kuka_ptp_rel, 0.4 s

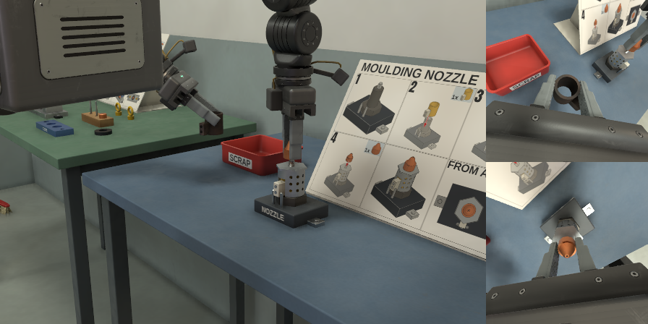R joints 97 4 -117 88 -63 7 -151, 526 -58 125, 1 0 -100, -57 -82 0, 28. L joints 32 36 -24 105 -67 -20 -121, 569 178 148, 45 -65 -62, -82 -57 0, 38. Torso joints 844. Base. Camera -269 -645 395, 72 64 -28, 66 -75 -1

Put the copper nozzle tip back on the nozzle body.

R: PTP_REL {A1 -0.96, A2 -0.63, A3 -0.60, A4 -1.37, A5 0.26, A6 0.06, A7 -0.65}
R: GRIP(0.2)
L: GRIP(0.0)
